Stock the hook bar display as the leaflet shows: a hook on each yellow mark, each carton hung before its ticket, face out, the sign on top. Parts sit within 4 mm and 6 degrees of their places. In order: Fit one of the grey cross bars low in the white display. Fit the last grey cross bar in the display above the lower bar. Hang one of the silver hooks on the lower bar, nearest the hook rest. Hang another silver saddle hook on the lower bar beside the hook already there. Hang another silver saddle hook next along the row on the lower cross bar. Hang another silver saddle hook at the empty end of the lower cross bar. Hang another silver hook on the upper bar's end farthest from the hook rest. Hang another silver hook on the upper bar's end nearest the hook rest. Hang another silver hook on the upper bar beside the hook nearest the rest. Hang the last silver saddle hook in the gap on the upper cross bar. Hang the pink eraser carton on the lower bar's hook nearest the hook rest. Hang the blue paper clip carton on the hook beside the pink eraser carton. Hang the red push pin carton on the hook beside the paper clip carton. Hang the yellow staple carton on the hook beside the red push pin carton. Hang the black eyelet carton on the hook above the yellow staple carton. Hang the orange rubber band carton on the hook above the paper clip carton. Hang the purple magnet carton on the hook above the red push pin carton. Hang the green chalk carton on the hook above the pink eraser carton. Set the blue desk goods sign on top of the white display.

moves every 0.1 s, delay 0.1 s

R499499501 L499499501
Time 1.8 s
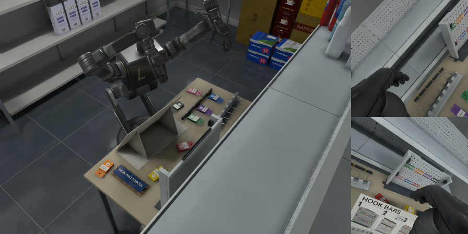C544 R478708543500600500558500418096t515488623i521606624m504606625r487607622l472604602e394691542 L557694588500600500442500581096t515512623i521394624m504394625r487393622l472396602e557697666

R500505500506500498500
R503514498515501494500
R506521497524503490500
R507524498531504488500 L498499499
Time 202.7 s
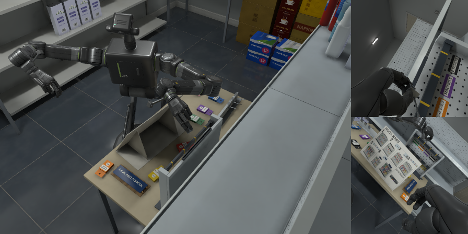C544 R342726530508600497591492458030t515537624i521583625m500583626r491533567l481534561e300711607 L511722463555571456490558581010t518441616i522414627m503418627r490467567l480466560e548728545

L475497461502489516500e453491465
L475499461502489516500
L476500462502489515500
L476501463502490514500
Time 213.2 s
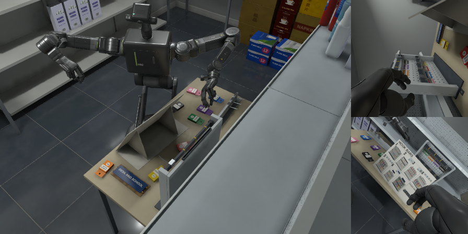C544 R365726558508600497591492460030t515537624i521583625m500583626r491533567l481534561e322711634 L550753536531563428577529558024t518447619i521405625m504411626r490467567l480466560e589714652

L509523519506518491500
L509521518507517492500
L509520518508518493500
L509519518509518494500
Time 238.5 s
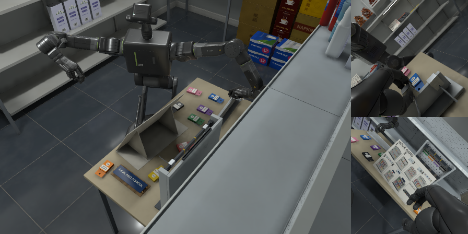C544 R365726558508600497591492459030t515537624i521583625m500583626r491533567l481534561e322711634 L596791591471594518564533431010t518442617i522415625m503419627r490467567l480466560e582704600

L466484464486488494500
L466483463485487495500
L467482465485487496500
L469482466485486497500
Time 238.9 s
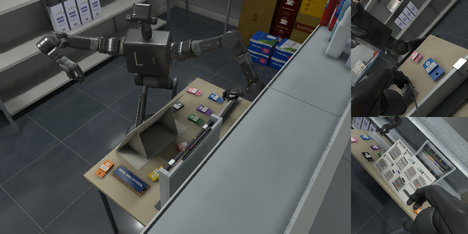C544 R365726558508600497591492460030t515537624i521583625m500583626r491533567l481534561e322711634 L584785577477597498575516436010t518442617i522415625m503419627r490467567l480466560e577691603

L471482469485486498500e489476515
L472482470485485499500
L474482472485485500500
L475481474485485500500
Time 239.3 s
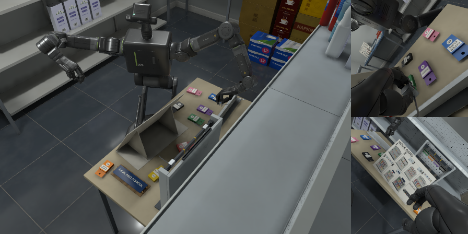C544 R365726558508600497591492460030t515537624i521583625m500583626r491533567l481534561e322711634 L572778563483595474587502450010t518442617i522415625m503419627r490467567l480466560e573682609

L478481477486486501500
L479481479486486502500
L480481480486485503500
L481480480486485504500
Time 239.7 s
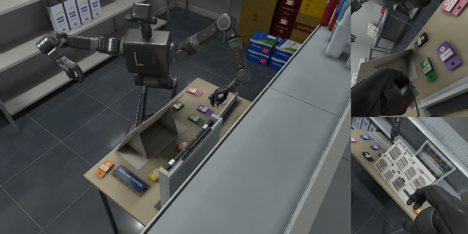C544 R365726558508600497591492460030t515537624i521583625m500583626r491533567l481534561e322711634 L563771552490588454595495469010t518442617i522415625m503419627r490467567l480466560e571676618

L483480481486485504500
L484480483486485505500
L485480484487485505500
L485480485487485506500
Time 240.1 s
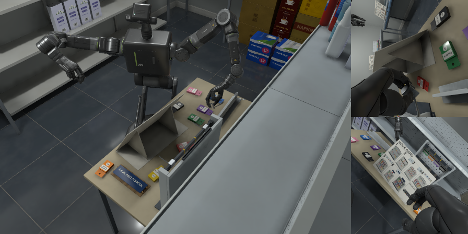C544 R365726558508600497591492460030t515537624i521583625m500583626r491533567l481534561e322711634 L557763544497577436600496491010t518442617i522415625m503419627r490467567l480466560e572676629

L486480485487485506500
L487480486487485507500
L488480487488485507500
L489480487489485508500
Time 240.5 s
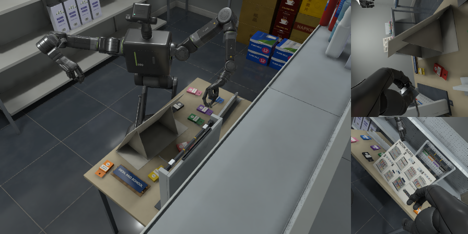C544 R365726558508600497591492460030t515537624i521583625m500583626r491533567l481534561e322711634 L551754538506565424599505512010t518442617i522415625m503419627r490467567l480466560e575681639

L490480486489485509500
L491480486489485509500
L491481487491485509500
L492483488492486508500
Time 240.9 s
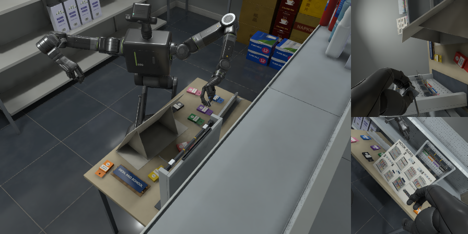C544 R365726558508600497591492460030t515537624i521583625m500583626r491533567l481534561e322711634 L547746532516554417593520531010t518442617i522415625m503419627r490467567l480466560e583695647

L492485488493487508500
L492485487494487509500
L491483485494486510500
L491482483494485511500
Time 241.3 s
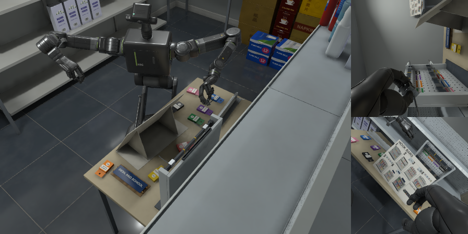C544 R365726558508600497591492460030t515537624i521583625m500583626r491533567l481534561e322711634 L545740528525549417583534545010t518442617i522415625m503419627r490467567l480466560e591717646

L490482482494484511500
L491483481495484512500
L490484481496484513500
L490485479497484513500
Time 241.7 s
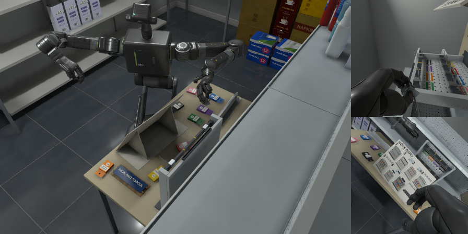C544 R365726558508600497591492459030t515537624i521583625m500583626r491533567l481534561e322711634 L541734521535548419566549557010t518442617i522415625m503419627r490467567l480466560e593728632

L490486478498484513500
L490487476499484513500
L489489475500484514500
L488490474501485514500
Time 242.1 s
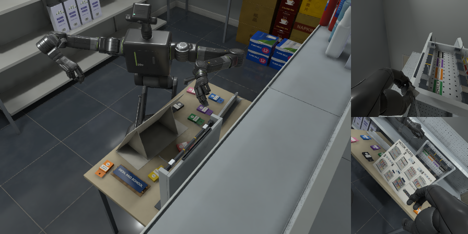C544 R365726558508600497591492460030t515537624i521583625m500583626r491533567l481534561e322711634 L538728512542553426542561568010t518442617i522415625m503419627r490467567l480466560e590730611

L488491473502485514500e475498445
L488492471502485514500
L487492470503485513500
L486494469503485513500
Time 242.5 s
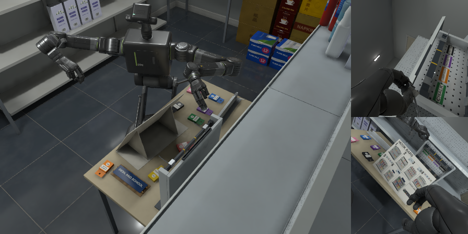C544 R365726558508600497591492460030t515537624i521583625m500583626r491533567l481534561e322711634 L533725502545563437514565575010t518442617i522415625m503419627r490467567l480466560e581730589

L485495468504486514500
L485495466504486514500
L485496465505486514500
L484498465505486513500e457491466
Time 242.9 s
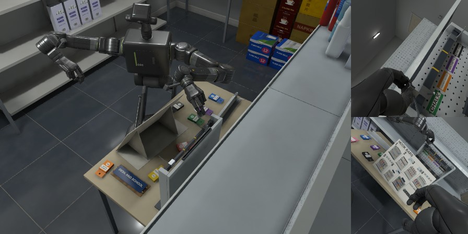C544 R365726558508600497591492460030t515537624i521583625m500583626r491533567l481534561e322711634 L527724489543575450487560579010t518442617i522415625m503419627r490467567l480466560e567729571

L484498465506486513500e454489469
L485498466506486512500e453488473
L486499467505488511500
L487500469505489510500
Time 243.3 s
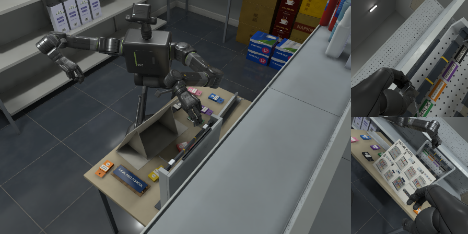C544 R365726558508600497591492460030t515537624i521583625m500583626r491533567l481534561e322711635 L520724475537586465461548578010t518442617i522415625m503419627r490467567l480466560e549725559

L489500472504490509500
L490501476504492508500
L495500486502495505500
L499499495
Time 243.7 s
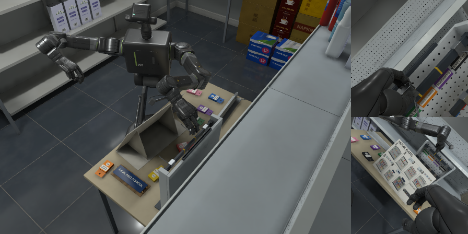C544 R364727558508600497591492460030t515537624i521583625m500583626r491533567l481534561e322711635 L514725464529593477445536575010t518442617i522415625m503419627r490467567l480466560e531721552

hold
hold
hold
hold
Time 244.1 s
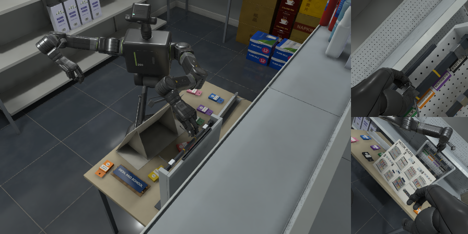C544 R365726558508600497591492460030t515537624i521583625m500583626r491533567l481534561e322711635 L514725463528593478443535574010t518442617i522415625m503419627r490467567l480466560e528720552

hold
L503499502
hold
L503499502
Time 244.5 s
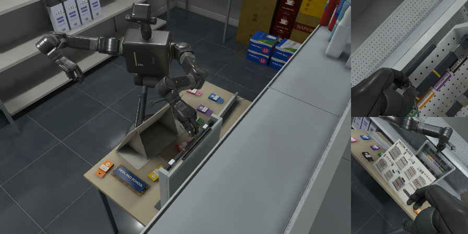C544 R364727558508600497591492459030t515537624i521583625m500583626r491533567l481534561e322711635 L514725463528593477443535574010t518442617i522415625m503419627r490467567l480466560e529720552

hold
hold
hold
L503500500501498499500
L504501499502497499500
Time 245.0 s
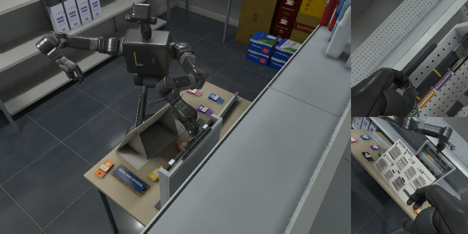C544 R364727558508600497591492460030t515537624i521583625m500583626r491533567l481534561e322711635 L514726463528593478443535574010t518442617i522415625m503419627r490467567l480466560e529720552

L504501499502497499500
L504501499502497499500
L504501499502497499500
L504501498502497499500
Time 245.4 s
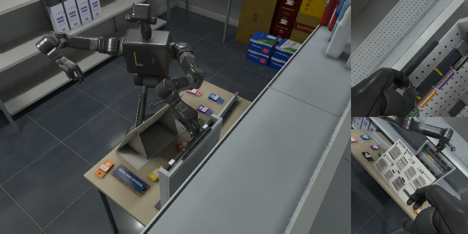C544 R364727558508600497591492460030t515537624i521583625m500583626r491533567l481534561e322711635 L516726462531593482440534573010t518442617i522415625m503419627r490467567l480466560e526719552

L506501498501498499500
L506501498501498499500
L505502498
L504503498
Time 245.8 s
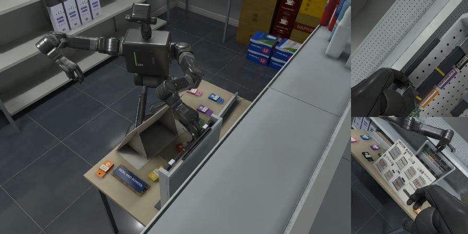C544 R364727558508600497591492460030t515537624i521583625m500583626r491533567l481534561e322711635 L517727461533593485438533571010t518442617i522415625m503419627r490467567l480466560e523718551

L503505499
L503506500
L503507501
L503506501
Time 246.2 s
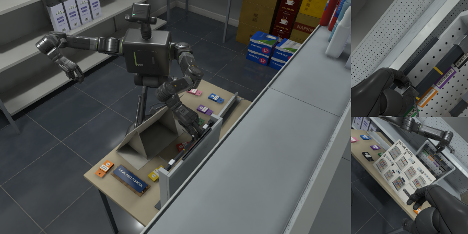C544 R364726558508600497591491460030t515537624i521583625m500583626r491533567l481534561e322711635 L517729460533593485438533571010t518442617i522415625m503419627r490467567l480466560e523719551

L503506501
L502506501
L502506501
L502506501
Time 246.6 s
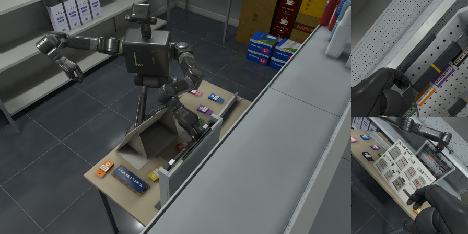C544 R364727558508600497591492460030t515537624i521583625m500583626r491533567l481534561e322711635 L517732461533593485438533571010t518442617i522415625m503419627r490467567l480466560e524721551

L502506502
hold
hold
hold
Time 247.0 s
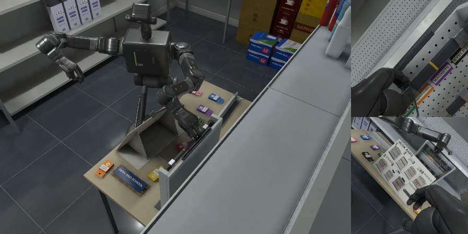C544 R364727558508600497591492460030t515537624i521583625m500583626r491533567l481534561e322711635 L517734461533593485438533571010t518442617i522415625m503419627r490467567l480466560e525722551

hold
Lt503488492i500506500m500504499
Lt500507504i500492500m500491500
Lt500511505i500490499
Lt500514507i499490499m500490501
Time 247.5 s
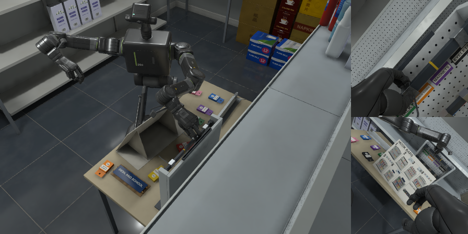C544 R364726558508600497591492460030t515537624i521583625m500583626r491533567l481534561e322711635 L517734461533593485438533571015t518443618i522411625m503415627r490467567l480466560e525722551

Lt500507503i500494500m500496500
Lt499504502i500499501m500499500
Lt498501500i500502501m500501499
Lt497498498m500501498
Lt497498498m500502499
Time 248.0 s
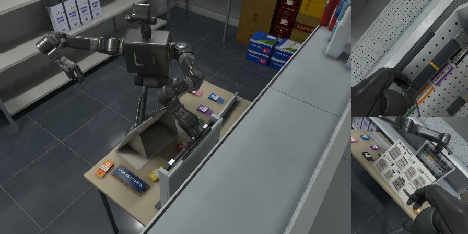C544 R364727558508600497591492460030t515537624i521583625m500583626r491533567l481534561e322711635 L517733461533593485438533571025t518448620i522404625m503411627r490467567l480466560e525722551

Lt497497498m500501500
L501499501t500496498m500500501
Lt502498500
Lt504499500
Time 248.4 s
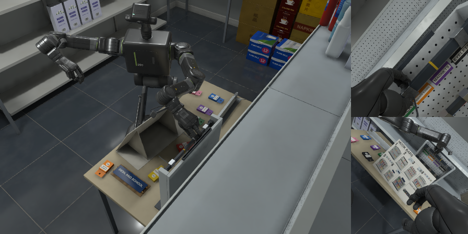C544 R365727558508600497591492460030t515537624i521583625m500583626r491533567l481534561e322711635 L517734461533593485438533571021t515445618i521406625m503412626r490467567l480466560e525722551

Lt505499500
Lt506498499
L500494501t504499499
L499485503t501499498
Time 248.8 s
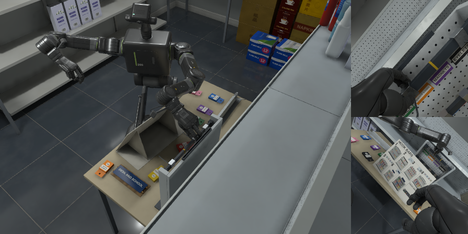C544 R364726558508600497591492460030t515537624i521583625m500583626r491533567l481534561e322711635 L517734461533593485438533571021t521444618i521406625m503412627r490467567l480466560e525722551

L493480508t497499498
L484481515t496501501
L481484518498502500500t497502502m500499499e505494502
L485487519495505499500
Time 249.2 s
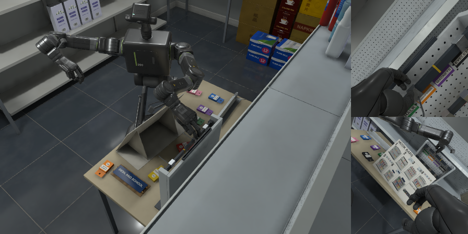C544 R364726558508600497591492460030t515537624i521583625m500583626r491533567l481534561e322711635 L514728463533593485438533571020t520443616i521406625m503412627r490467567l480466560e523720551

L494490519492508498500
L501493519489510498500
L506495520488513497500m501500500
L508498522488514495500
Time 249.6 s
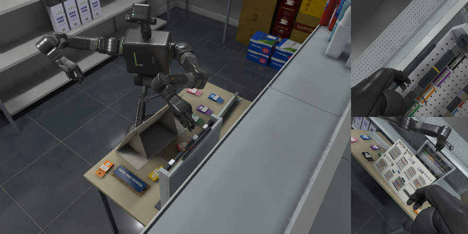C544 R364726558508600497591492460030t515537624i521583625m500583626r491533567l481534561e322711634 L510724470533590472446542573022t519445618i521406625m503411626r490467567l480466560e534721553

L510500525489515494500
L511503528490516493500
L514506530492517492500
L516509532494517490500
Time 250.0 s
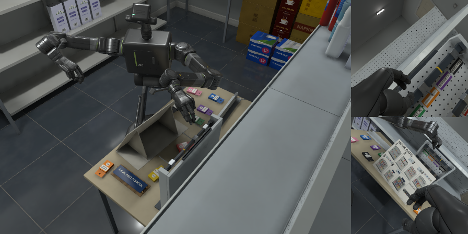C544 R364726558508600497591491460030t515537624i521583625m500583626r491533567l481534561e322711634 L513723478532581451465558574022t519445618i521406625m504411626r490467567l480466560e552728560

L518512533495517489500e547509539
L519515534497517488500e546506544
L520518535499517488500e544505549
L521520536501517487500e541503554
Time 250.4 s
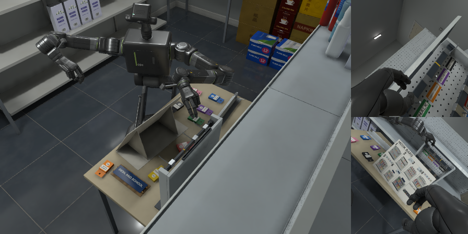C544 R365726558508600497591491460030t515537624i521583625m500583626r491533567l481534561e322711635 L520728491530572438492567574022t519445618i521406625m504411626r490467567l480466560e571732575

L522521536502516487500
L522521536503515487500
L523524536505515486500
L523524535505515486500
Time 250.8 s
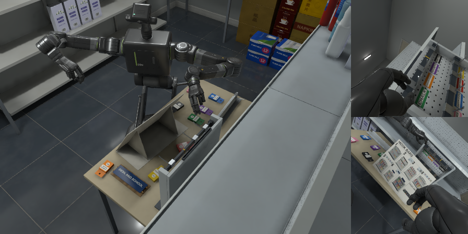C544 R365726558508600497591492460030t515537624i521583625m500583626r491533567l481534561e322711634 L528736505529568433521564574022t519445618i521406625m504411626r490467567l480466560e586733597

L524524534506515487500
L524524534506515487500
L525524535506515487500
L525525535507516487500e499483562
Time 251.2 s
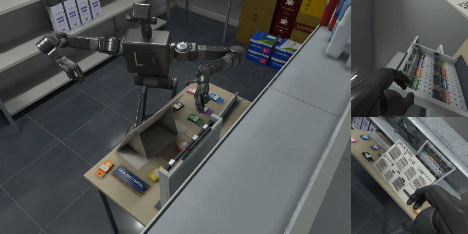C544 R365726558508600497591492460030t515537624i521583625m500583626r491533567l481534561e322711634 L538746518528568432547552571022t519445618i521406625m504411626r490467567l480466560e593728623

L524524533507515488500e494478554
L524524531507515488500e490467546
L523523530507515489500
L521520527506514490500
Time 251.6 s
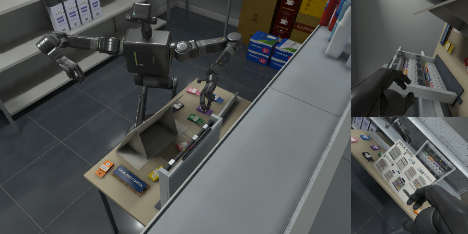C544 R365726558508600497591492460030t515537624i521583625m500583626r491533567l481534561e322711634 L547756532526569432569536563022t519445618i521406625m504411626r490467567l480466560e591719646

L520519526506513491500
L520519526507513491500
L522520527508515491500
L523521529508516491500
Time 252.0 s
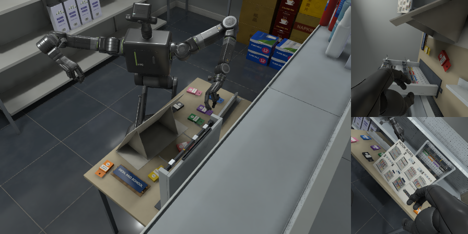C544 R365726558508600497591492460030t515537624i521583625m500583626r491533567l481534561e322711634 L556764543523571434583521551022t519445618i521406625m504411626r490467567l480466560e582696651

L524521530509517492500
L525521531509518492500
L525521531510518493500
L524520530510518494500
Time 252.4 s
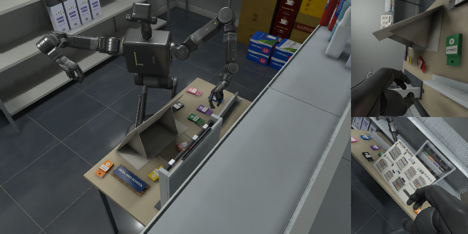C544 R365726558508600497591492460030t515537624i521583625m500583626r491533567l481534561e322711634 L565772555517576437595505532022t519445618i521406625m504411626r490467567l480466560e574680643

L524518529510518495500
L523517527510518495500
L523515527511518496500
L523514526511517497500
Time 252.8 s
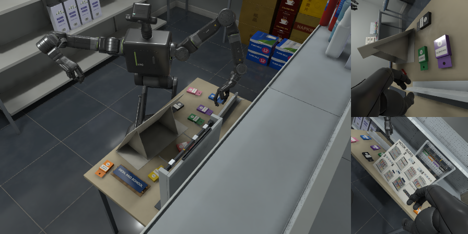C544 R365726558508600497591492460030t515537624i521583625m500583626r491533567l481534561e322711634 L575780567508583444600495507022t519445618i521406625m504411626r490467567l480466560e574678635

L523513525511517498500
L522512524512518499500
L521510523512517500500
L520509522512517501500
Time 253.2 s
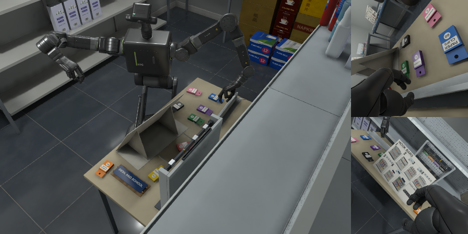C544 R365726558508600497591492460030t515537624i521583625m500583626r491533567l481534561e322711634 L583786578498590457598493482022t519445618i521406625m504411626r490467567l480466560e576680627

L520508521512517502500
L520507521513517502500
L519505519513516503500e507518479
L518504519513516504500
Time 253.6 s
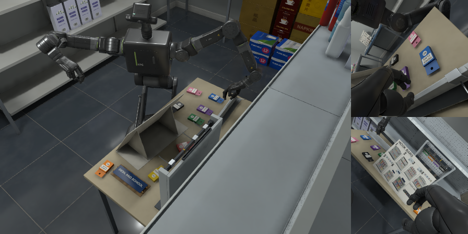C544 R365726558508600497591492460030t515537624i521583625m500583626r491533567l481534561e322711634 L591790587488596474591500458022t519445618i521406625m504411626r490467567l480466560e579687619

L517503518513516504500
L517502517513515505500
L516501516513515506500
L515500515513514506500
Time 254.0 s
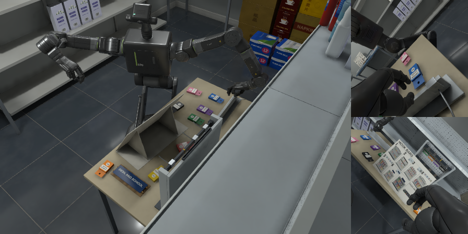C544 R365726558508600497591492460030t515537624i521583625m500583626r491533567l481534561e322711634 L598791596478597495579515441022t519445618i521406625m504411626r490467567l480466560e582695612

L514499514513513506500
L511499512511511506500
L507499508508508504500
L503499504504504502500
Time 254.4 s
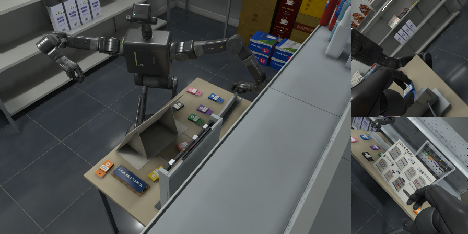C544 R365726558508600497591492460030t515537624i521583625m500583626r491533567l481534561e322711634 L604791602471594516566532432022t519445618i521406625m504411626r490467567l480466560e585705608

hold
hold
hold
hold
L499499499
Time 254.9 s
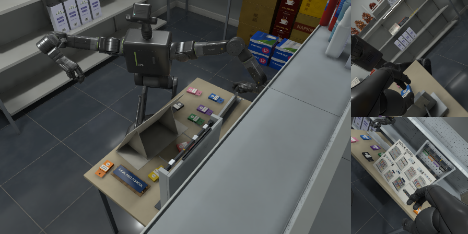C544 R365726558508600497591492460030t515537624i521583625m500583626r491533567l481534561e322711634 L605791604469593520563536431022t519445618i521406625m504411626r490467567l480466560e586707608

L498499498
hold
hold
hold
L499507501
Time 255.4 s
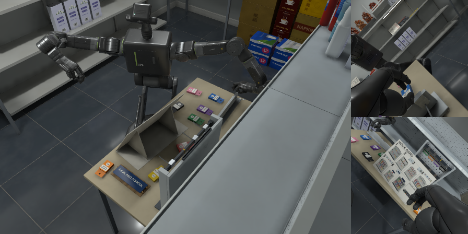C544 R365726558508600497591492460030t515537624i521583625m500583626r491533567l481534561e322711634 L604791603469593520563536431022t519445618i521406625m504411626r490467567l480466560e586707608

L499514502
L499517502
L500515500
L500514500
